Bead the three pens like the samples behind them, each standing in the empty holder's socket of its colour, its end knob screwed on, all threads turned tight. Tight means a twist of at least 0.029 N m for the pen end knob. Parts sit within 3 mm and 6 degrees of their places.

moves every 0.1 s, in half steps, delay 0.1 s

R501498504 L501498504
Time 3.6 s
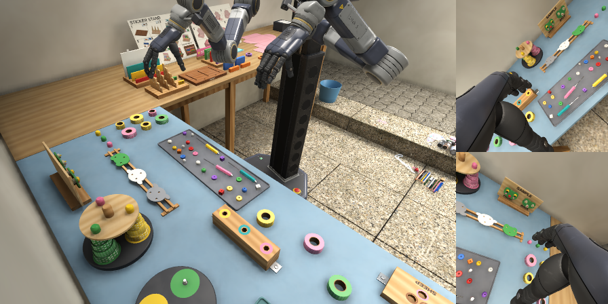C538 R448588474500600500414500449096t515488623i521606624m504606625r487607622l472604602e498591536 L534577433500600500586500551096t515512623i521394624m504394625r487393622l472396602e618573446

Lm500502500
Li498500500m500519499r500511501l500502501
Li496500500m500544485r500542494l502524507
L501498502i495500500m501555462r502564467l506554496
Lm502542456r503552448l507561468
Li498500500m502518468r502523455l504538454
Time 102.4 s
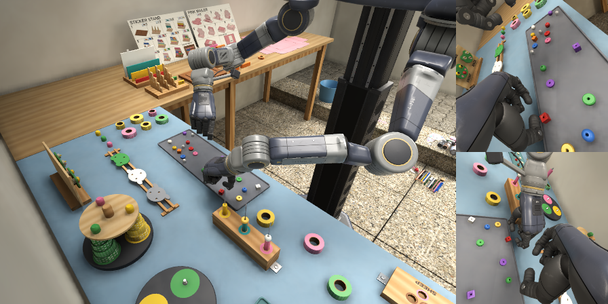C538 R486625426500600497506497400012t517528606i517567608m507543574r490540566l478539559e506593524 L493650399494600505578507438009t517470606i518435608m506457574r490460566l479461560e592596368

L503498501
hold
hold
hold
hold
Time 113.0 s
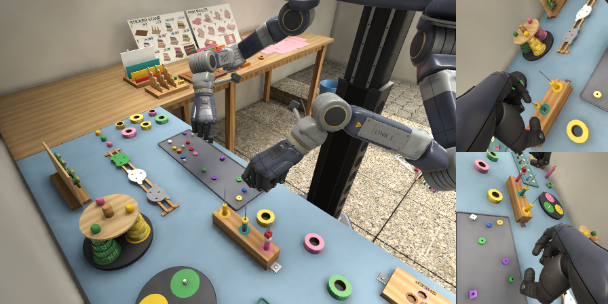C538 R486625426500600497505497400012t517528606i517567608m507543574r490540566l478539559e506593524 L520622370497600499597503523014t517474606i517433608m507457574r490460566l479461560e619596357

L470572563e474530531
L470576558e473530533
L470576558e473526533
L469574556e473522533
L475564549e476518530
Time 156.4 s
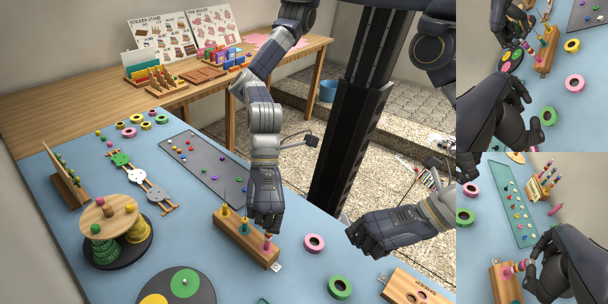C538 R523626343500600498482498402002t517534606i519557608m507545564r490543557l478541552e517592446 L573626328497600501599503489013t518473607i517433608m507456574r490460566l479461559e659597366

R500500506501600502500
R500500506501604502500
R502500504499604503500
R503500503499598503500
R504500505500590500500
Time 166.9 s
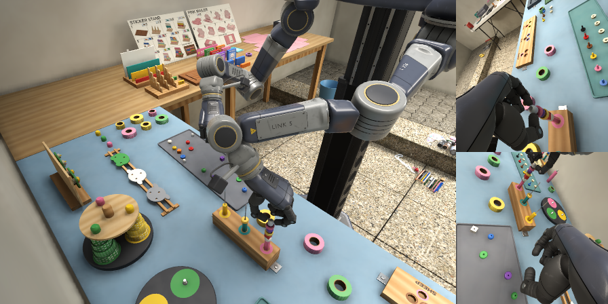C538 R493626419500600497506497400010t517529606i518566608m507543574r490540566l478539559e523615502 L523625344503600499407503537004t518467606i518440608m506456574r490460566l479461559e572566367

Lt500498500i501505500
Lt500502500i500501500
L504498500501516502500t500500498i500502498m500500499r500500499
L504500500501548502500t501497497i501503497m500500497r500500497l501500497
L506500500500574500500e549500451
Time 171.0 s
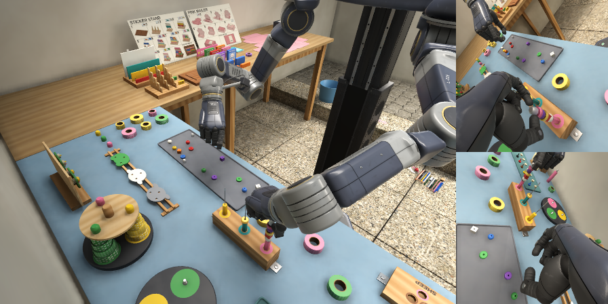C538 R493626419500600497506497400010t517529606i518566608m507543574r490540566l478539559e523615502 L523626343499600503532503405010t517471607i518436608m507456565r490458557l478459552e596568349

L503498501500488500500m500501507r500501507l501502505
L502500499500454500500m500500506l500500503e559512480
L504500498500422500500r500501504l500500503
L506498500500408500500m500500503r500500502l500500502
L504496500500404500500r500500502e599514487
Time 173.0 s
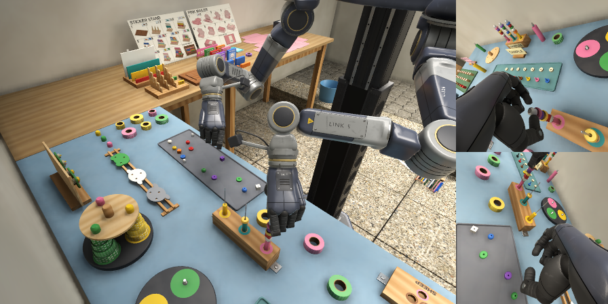C538 R493626419500600497506497400010t517529606i518566608m507543574r490540566l478539559e523615502 L524625343499600497480502598009t517470606i518435608m507457574r490460566l479461560e595578353

L502500506502396499500e407486552
L504502505502398499500e417452539
L503498503499404498500e424432536
L501494502498418501500e434444539
L501496502501452502500
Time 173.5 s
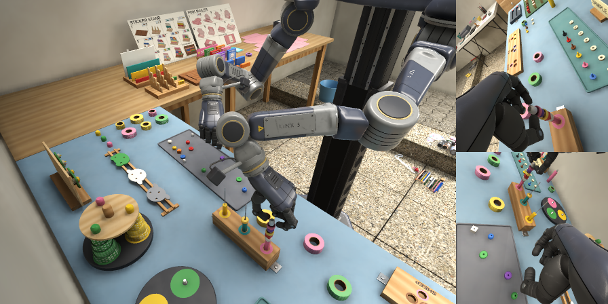C538 R493626419500600497506497400010t517529606i518566608m507543574r490540566l478539559e523615502 L524626344502600499410503543009t517470606i518435608m507457574r490460566l479461560e574567365

L504498500500484500500
L506498500500498500500
L504500498
hold
hold
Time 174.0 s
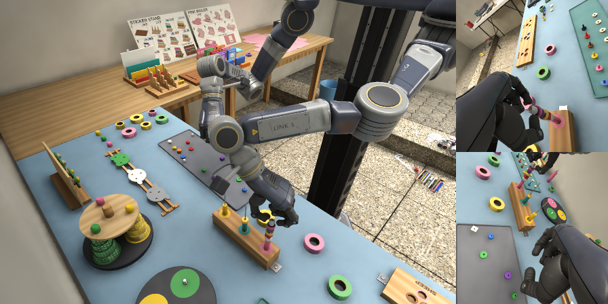C538 R493626419500600497506497400010t517529606i518566608m507543574r490540566l478539559e523615502 L524626344502600499407502537009t517470606i518435608m507457574r490460566l479461560e573567366

hold
hold
L506500500
hold
hold
hold
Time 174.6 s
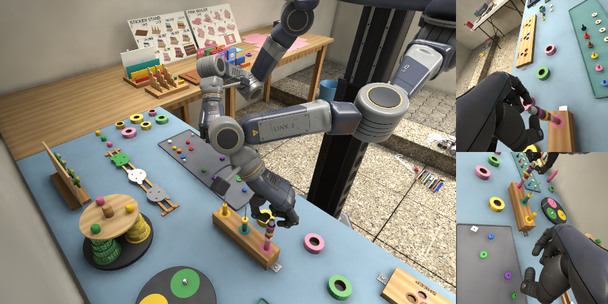C538 R493626419500600497506497400010t517529606i518566608m507543574r490540566l478539559e523615502 L524626344502600499407502537009t517470606i518435608m507457574r490460566l479461560e573567366

Lt500495500i500505500
hold
Li501505500
Li501506500
Lt500502500i500501499
Lt500501499i500502498m500500499r500500499l500500499
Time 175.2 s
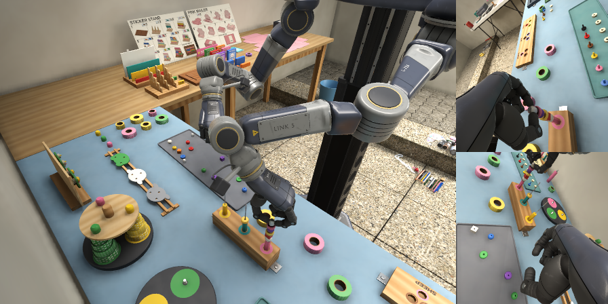C538 R493626419500600497506497400010t517529606i518566608m507543574r490540566l478539559e523615502 L524626344502600499407502537003t517467607i518442609m507457574r490460566l479461560e573567366

Lt501497497i501503497m500500497r500500497l501500497
hold
L504498500500510500500t501496498i501504499m500500497r500500497l501499497
L504498500500542500500t500497499m500500497r500500497l501499497e525498472
L504498500500574500500m500500497r500500497
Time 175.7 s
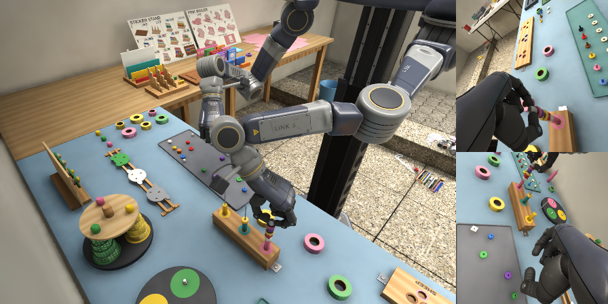C538 R492626419500600497506497400010t517529606i518566608m507543574r490540566l478539559e523615502 L524626344502600499413502550001t518466605i519442607m507457570r490460562l479460556e576567363

L504500498500592500500t500496499i500504499m500500497r500500497l500500498
L504500498500600500500i500505498m500500497r500500497l500500498e568490445
L504500500500604500500
L503500501500604500500m500500497r500499497l500499498e580478449
L500500500500604500500
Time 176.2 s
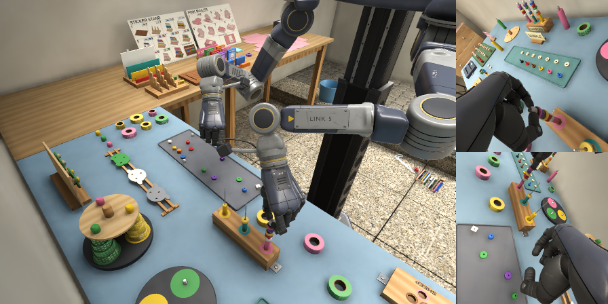C538 R493626419500600497506497400010t517529606i518566608m507543574r490540566l478539559e523615502 L524626343500600497491503600001t518466606i518443608m507457566r491460558l479460553e596564348

L500500500502604499500e592480461
L500500500502602499500m500499498r499499499l500499499
L500500500503602501500e592478476
L501500502501594502500
L501500502501584502500m500499499r500498499e554464490
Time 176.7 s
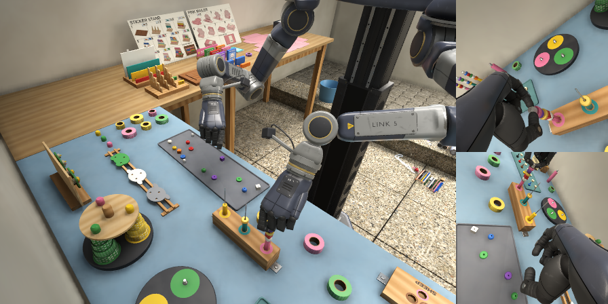C538 R493626419500600497506497400010t517529606i518566608m507543574r490540566l478539559e523615502 L524626343499600498577502564002t518466606i518443608m507456563r490458556l478458551e620558340

L498500501503576501500
L497500499502564499500e518470497
L499500498500556500500
L499500498501554502500
L497500499501556502500
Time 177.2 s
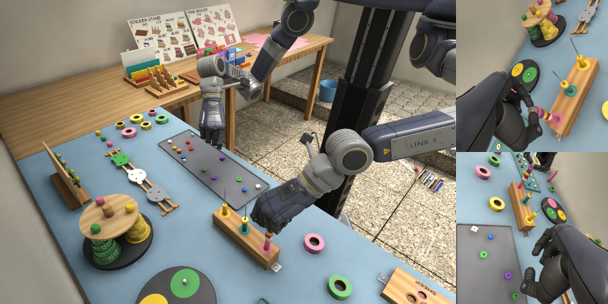C538 R493626419500600497506497400010t517529606i518566608m507543574r490540566l478539559e523615502 L524626343498600499600502507002t518466606i518443608m507455562r490457556l478458551e626553339

L498500501500560500500e495572509
L499498503500564500500e485584515
L499498503500566500500e467580520
L499500503500578500500e436562523
L500500504500592500500
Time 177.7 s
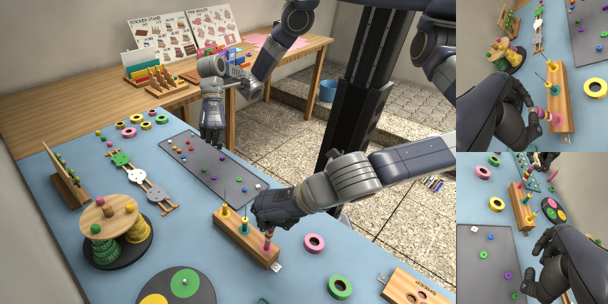C538 R493626419500600497506497400010t517529606i518566608m507543574r490540566l478539559e523615502 L523626342498600502585503447002t518466606i518443608m507455562r490457556l478458551e619572343

L500502506498596501500
L502500504497594499500
L502498504499568498500
L501498502500530500500
hold
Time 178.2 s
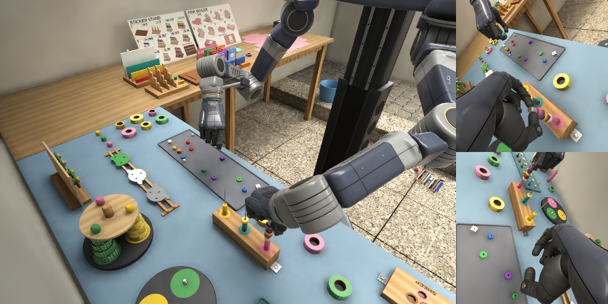C538 R492626419500600497506497400010t517529606i518566608m507543574r490540566l478539559e523615502 L522626344499600503533503406002t518466606i518443608m507455562r490457556l478458551e596568349

hold
hold
L503500501
Li501503499
Lt500499499i500501499
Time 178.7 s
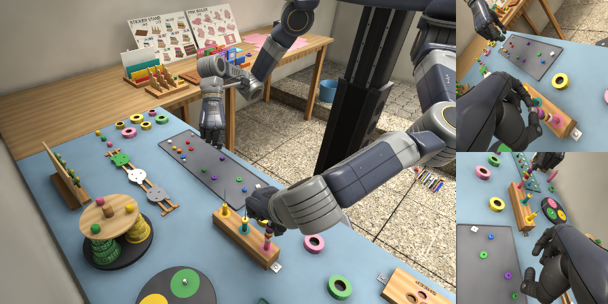C538 R493626419500600497506497400010t517529606i518566608m507543574r490540566l478539559e523615502 L523626343499600503533503405002t518466606i519443608m507455562r490457556l478458551e596568349

Lt500501500i500499500
Lt500502500i500498500
Lt500504502i500497500
Lt500505501i499496500
Lt500503500i499496500m500500501
Lt500501499m500501505r500501502l500501501
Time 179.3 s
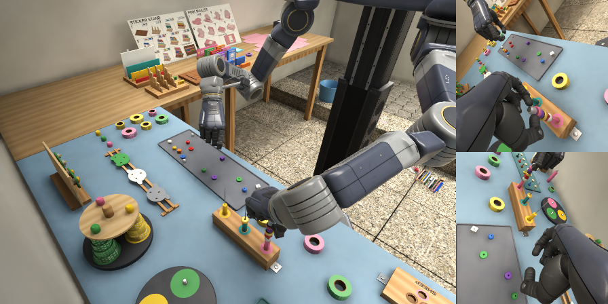C538 R493626419500600497506497400010t517529606i518566608m507543574r490540566l478539559e523615502 L523626343499600503533503406010t518471607i518437608m507455563r490457556l478458551e596568349

L503498503500496500500i500498500m500501506r500502506l501502505
L503498501498466501500m500500506r500502504l500502504e547508482
L504500498498430501500m499500506r500502506
L506498500500410500500m499500505r500501505l501502503
L504496500501402502500m500501504l501501503e601518483
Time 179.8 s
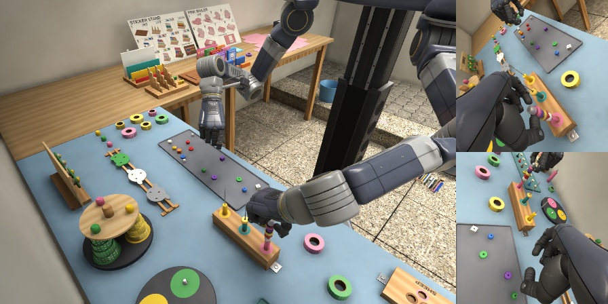C538 R493626419500600497506497400010t517529606i518566608m507543574r490540566l478539559e523615502 L523626343499600501570502429010t518471606i518435608m506456572r490460563l478461556e613573345

L503496501501406502500m500500502
L503498501501418502500r500500501l500500501
L501498502501426502500m500500501r500500501l500500501
L503498501500428500500
L503500503502430499500l500499501
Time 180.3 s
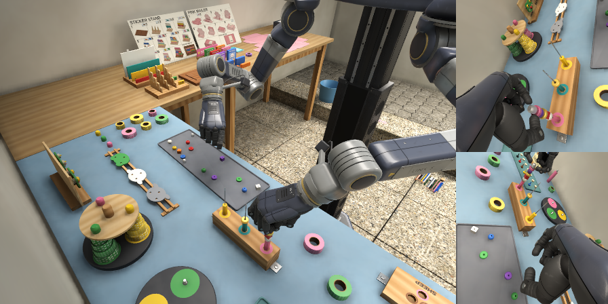C538 R493626419500600497506497400010t517529606i518566608m507543574r490540566l478539559e523615502 L523626342498600500600502500010t518471606i518435608m506457574r490460566l479462558e629571342

L503498503500430500500
L503498503500426500500l500499501
L501498502500420500500
L500498500498414501500
L503498501498406501500
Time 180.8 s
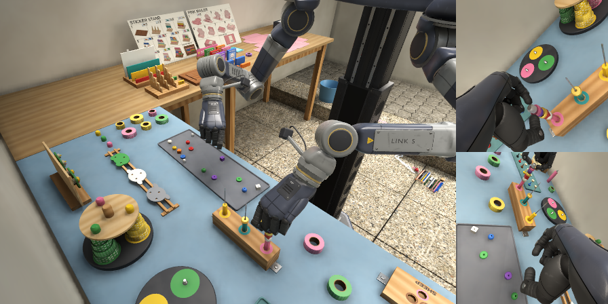C538 R493626419500600497506497400010t517529606i518566608m507543574r490540566l478539559e523615502 L524626343498600499575502566010t518471606i518435608m506457574r490460566l478461560e622574344

L503498501500398500500e412520522
L503498501500396500500
L503500503499396498500e394510538
L504500505499394498500
L502498504499394498500e400500551
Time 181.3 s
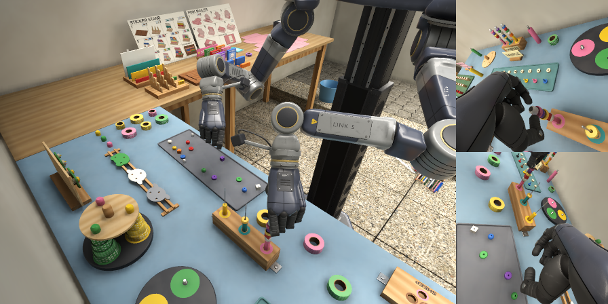C538 R493626419500600497506497400010t517529606i518566608m507543574r490540566l478539559e523615502 L524625343499600497486503599010t518471606i518435608m506457574r490460566l478461560e597578352

L502500506501394497500
L502500506502398499500e413464545
L502500506500404500500e423432534
L501496502498410501500e429432538
L503496501500440500500
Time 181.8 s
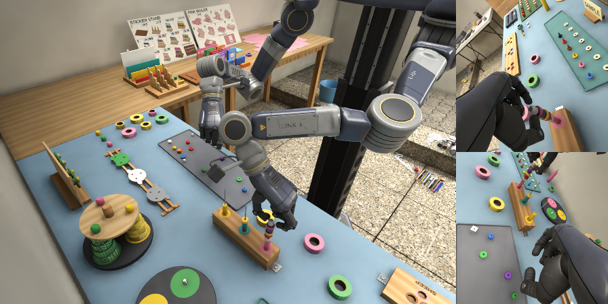C538 R493626419500600497506497400010t517529606i518566608m507543574r490540566l478539559e523615502 L524626344502600498411503546010t518471606i518435608m506457574r490460566l478461560e575567364

L503496501500476500500
L504498500
hold
hold
hold
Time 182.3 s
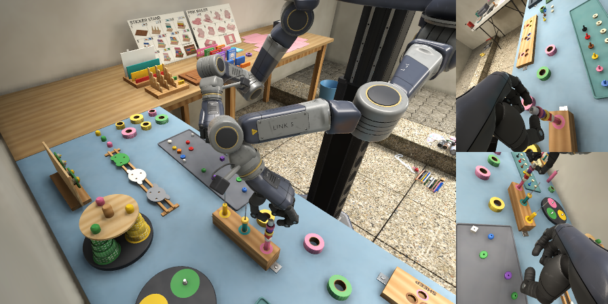C538 R493626419500600497506497400010t517529606i518566608m507543574r490540566l478539559e523615502 L524625344503600499407503536010t518471606i518435608m506457574r490460566l478461560e573566366

L502500499t499495500i500505500
L501500497
Li501505500
Lt500498500i501505500
Li500505500
L504498500501508502500t501502499i500501499
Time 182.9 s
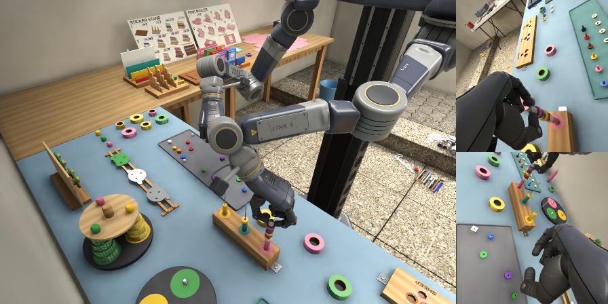C538 R493626419500600497506497400010t517529606i518566608m507543574r490540566l478539559e523615502 L524626343503600499407503537002t517466607i519441608m506457574r490460566l478461560e572566366

L504498500501538502500t500499498i500502498m500500498r500500499l500500499
L506500500500570500500t501497497i501503497m500500497r500500497l501500497e546502455
L506500500500588500500m500500497
L504498498500598500500t500496499i501504499m500500497r500500497e564488445
L504498498500602500500m500500497r500500497l501500498
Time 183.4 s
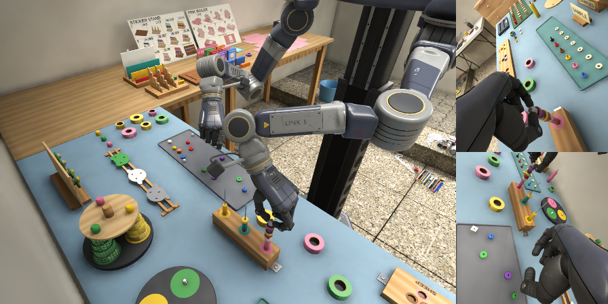C538 R493626419500600497506497400010t517529606i518566608m507543574r490540566l478539559e523615502 L524626343501600498441502581002t518466605i519442607m506457571r490460563l479461557e586566354

L503498501500602500500m500500497l500500498e579480450
L503500501500602500500t500496499i500505498m500500497r500500497l500500498
L503500501500604500500m500500497r500500497l500500498e591478459
L500500500502604499500
L500500500502604499500i501505498m500500497r500499497l500499498e589476475
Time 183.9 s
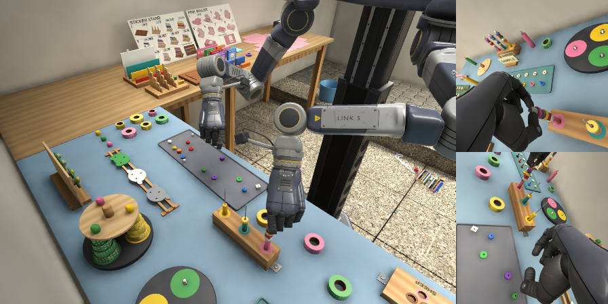C538 R493626419500600497506497400010t517529606i518566608m507543574r490540566l478539559e523615502 L524626343499600497536503593001t518466606i518443608m506456567r490460559l479461554e610560342

L500500500501596502500
L501500502501584502500e554468490
L498502501503578501500m500499498r499499499l500499499
L497500499503568501500e523472497
L499500498501558502500
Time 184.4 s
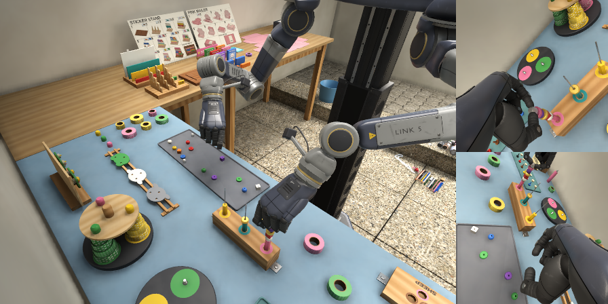C538 R493626419500600497506497400010t517529606i518566608m507543574r490540566l478539559e523615502 L524626343498600499594502535002t518466606i519443608m506456563r490459557l478459552e625552339

L499500498500554500500r500498499l500499499
L499500498500554500500
L496500502501558502500e499568507
L497500503501562502500e488586514
L499500503500566500500e469586519
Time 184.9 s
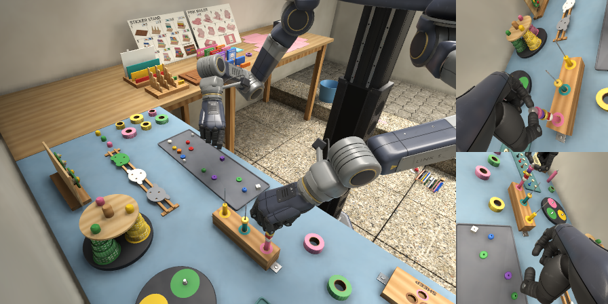C538 R493626419500600497506497400010t517529606i518566608m507543574r490540566l478539559e523615502 L523625342497600501598503482002t517466606i519443608m506455563r490457556l478458551e625564341

L499500503500576500500e440570523
L500500504500590500500
L502500504497596499500
L502500504497594499500
L500500504500574500500
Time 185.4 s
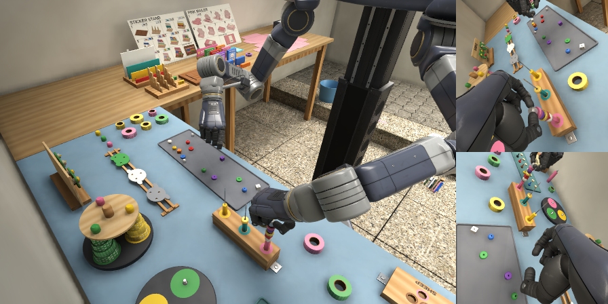C538 R493626419500600497506497400010t517529606i518566608m507543574r490540566l478539559e523615502 L523626343499600502555503417002t517466606i519443608m506455563r490457556l478458551e603570347

L502498504500538500500
hold
hold
hold
hold
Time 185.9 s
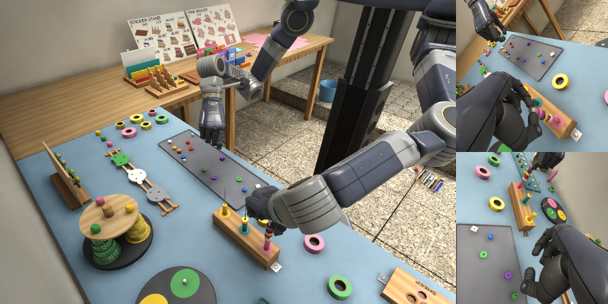C538 R493626419500600497506497400010t517529606i518566608m507543574r490540566l478539559e523615502 L523625343499600503532503405002t517466606i519443608m506455563r490457556l478458551e596568349

Li501504498
L501500502t500498499i500502499
Lt500501500i500499500
Lt500502500i500498500
Lt500504501i500497500
Lt500505500i499496500
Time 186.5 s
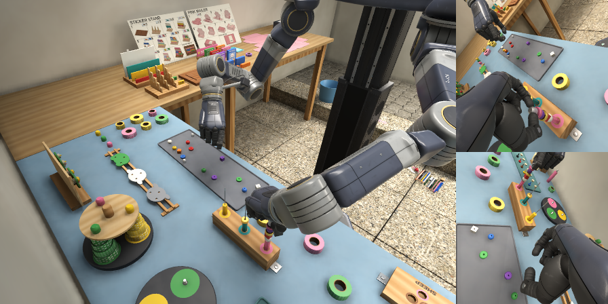C538 R493626419500600497506497400010t517529606i518566608m507543574r490540566l478539559e523615502 L523626343499600503533503406004t517468606i519441608m506455563r490457556l478458551e596568349

Li499494500m500501504r500502504l500502503
Lt500501500m500502507r500501503l500501503
L503498501500498500500t500499500m500502507r500502507l501502505
L503500501500470500500m500500506r500500504e539508486
L503500501498432501500m500499505r500500504l500500503
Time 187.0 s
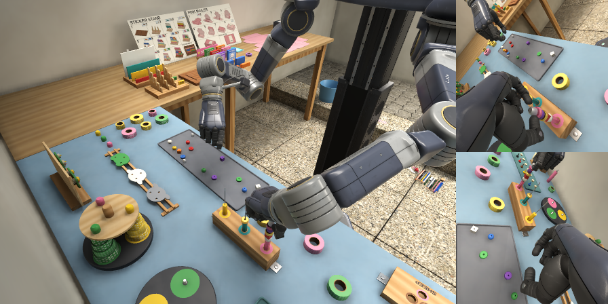C538 R493626419500600497506497400010t517529606i518566608m507543574r490540566l478539559e523615502 L522626343499600503536503407010t517471607i518435608m506458570r490459561l478460555e600569348

L506498500500410500500i500501500r500500502l500500503
L506496498501404502500r500500502l500500502e602522485
L504498500501408502500
L502498504501418502500r500500502l501500501e562492492
L501498502500424500500r500501501e541488494
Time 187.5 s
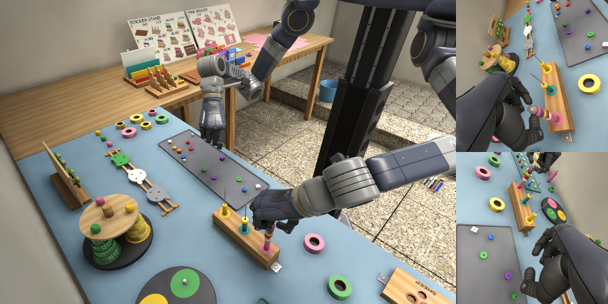C538 R493626419500600497506497400010t517529606i518566608m507543574r490540566l478539559e523615502 L523626342498600501593502464009t517471606i518436608m506457574r490459564l478460558e625573343

L503498501500428500500r500501501l500501501
L502498504500430500500l500501501
L503498501500430500500
L503498501500426500500
L503498501500420500500
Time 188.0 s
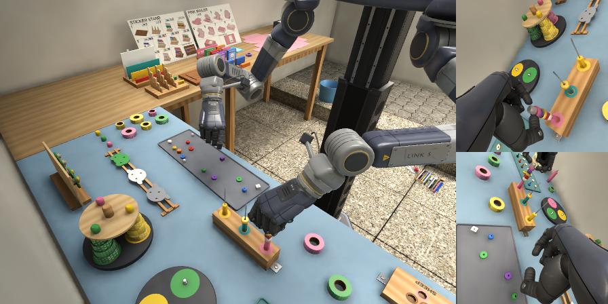C538 R493626419500600497506497400010t517529606i518566608m507543574r490540566l478539559e523615502 L524626342498600500595502531009t517470606i518436608m506457574r490460566l479461560e628571342

L503498501498416501500
L501498502498408501500e430524514
L501498502500398500500
L503498501500394500500e397512528
L503500503499394498500
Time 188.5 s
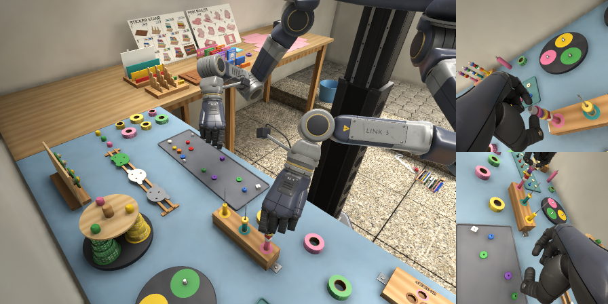C538 R493626419500600497506497400010t517529606i518566608m507543574r490540566l478539559e523615502 L524625343498600498537502593009t517470606i518436608m506457574r490460566l479461560e609577347

L503500503499394498500
L504502505501394497500e400502551
L502500506501396497500
L502500506501398497500e412468548
L502502506501402497500e421438540
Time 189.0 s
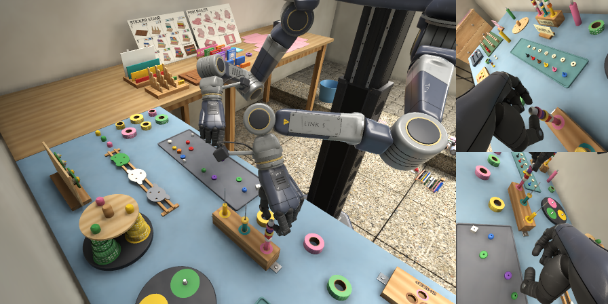C538 R493626419500600497506497400010t517529606i518566608m507543574r490540566l478539559e523615502 L524626343501600499442502581009t517470606i518436608m506457574r490460566l479461560e583575360

L502496504498408501500e429434538
L501494502499436503500
L504496498500474500500
hold
L504498500
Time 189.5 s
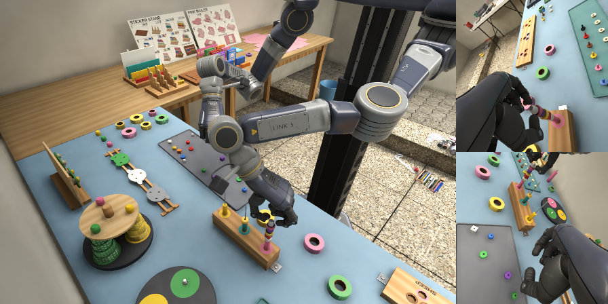C538 R493626419500600497506497400010t517529606i518566608m507543574r490540566l478539559e523615502 L524626344503600499407503537009t517470606i518436608m506457574r490460566l479461560e573567366

Lt500498500i500502500
L502500499t500495500i501506500
hold
L504498498i501506500
Lt500499500
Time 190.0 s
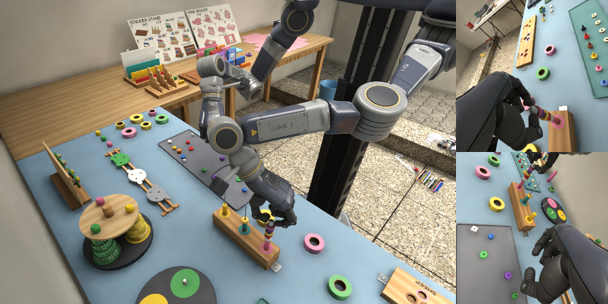C538 R493626419500600497506497400010t517529606i518566608m507543574r490540566l478539559e523615502 L524626344503600499407503537003t517467607i518441609m506457574r490460566l479461560e573567366

Lt500501499i500502498l500500499
L503500501t501498498i501504497m500500497r500500497l501500497
L503500501501526502500t501497497
L504500500501562502500t501495498i501505498m500500497r500500497l501499497e542502456
L506498500500584500500m500500497r500500497l501499497
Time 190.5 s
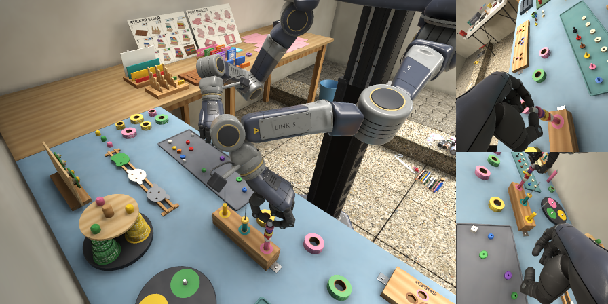C538 R492626419500600497506497400010t517529606i518566608m507543574r490540566l478539559e523615502 L524626343502600499418502557002t518466606i519443608m507456571r490460563l479461557e577567361

L506498500500596500500m500500497
L504500500500602500500m500500497r500500497l500500498e573490446
L503500501500604500500t500496498m500500497r500500497l500500498
L503500501500604500500e586478451
L502500499500602500500m500500497r500499497l500499498
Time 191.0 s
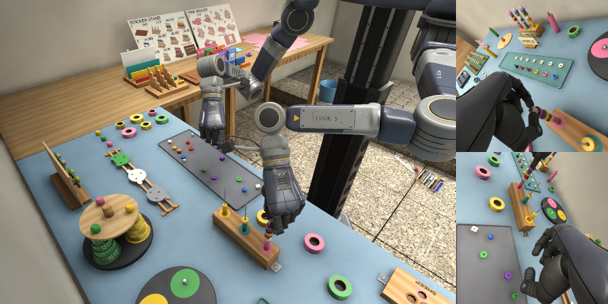C538 R493626419500600497506497400010t517529606i518566608m507543574r490540566l478539559e523615502 L524626343500600497501503600001t518466606i519443608m507456566r490460559l479460553e599564347

L502500499500602500500e591474464
L500500500503604501500
L500500500503600501500m500499498r499499499l500499499e587478481
L501500502501588502500e564470488
L499502503500580500500e538460493
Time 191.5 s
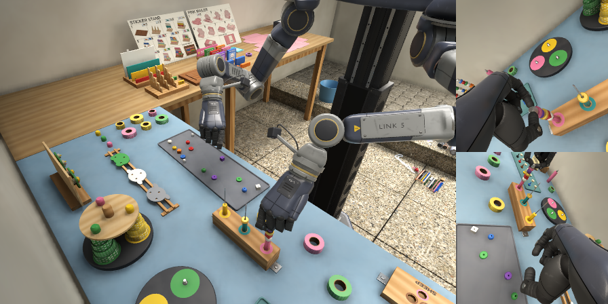C538 R493626419500600497506497400010t517529606i518566608m507543574r490540566l478539559e523615502 L524626343498600498582502558002t518466606i519443608m507456563r490458557l478459551e622556340

L498500501502570499500r500498499
L499500498503560501500
L497500499501556502500
L497500499501554502500
L497498499500556500500
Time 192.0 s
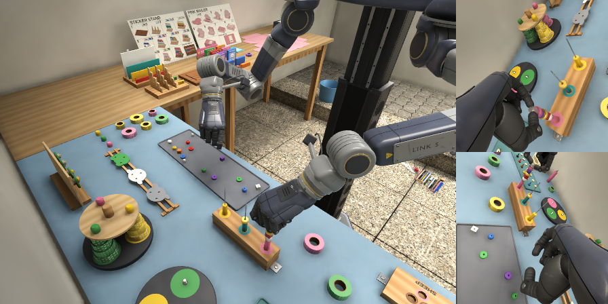C538 R493626419500600497506497400010t517529606i518566608m507543574r490540566l478539559e523615502 L523626343498600500600502502002t518466606i519443608m507455563r490457556l478458551e626555339

L498498501500562500500e492576512
L497500503501564502500e477586518
L499500503498572501500e454578524
L502500504497588499500
L502502504500596500500
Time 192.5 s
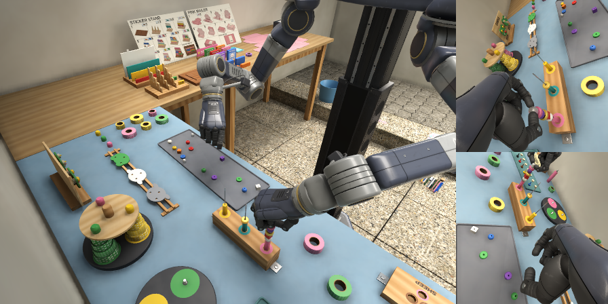C538 R493626419500600497506497400010t517529606i518566608m507543574r490540566l478539559e523615502 L523626343498600502579503439002t518466606i519443608m507455563r490457556l478458551e616573344

L500502504500594500500
L500500504498582501500
L501498502497548499500
L503498501497516499500
hold
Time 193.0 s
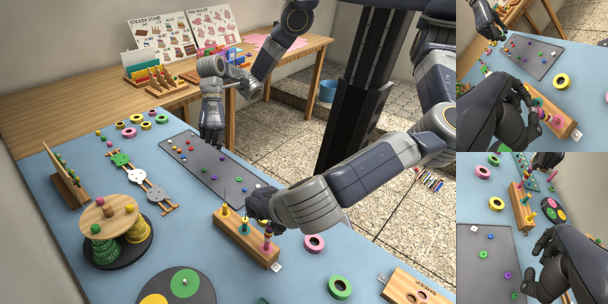C538 R492626419500600497506497400010t517529606i518566608m507543574r490540566l478539559e523615502 L522626343499600503533503406002t518466606i519443608m507455563r490457556l478458551e596568349

hold
hold
hold
Lt500498499i500503499
Lt500499500i500501500
